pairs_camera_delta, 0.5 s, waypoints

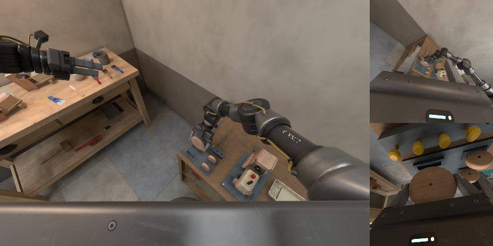R 80 129 841, -34 80 50, 73 56 -40, 105. L -317 -190 485, 75 -7 66, 66 0 -75, 70. Base. Head 0 55. Camera 1623, 0 -57 -82

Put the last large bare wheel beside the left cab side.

R: position x=+31 y=-45 z=-30 rotation rx=-1.8 ry=+8.3 rz=+11.4 grip=-11 | L: position x=+0 y=+0 z=+0 | base forward=+0 left=+0 turn_left=+0.0
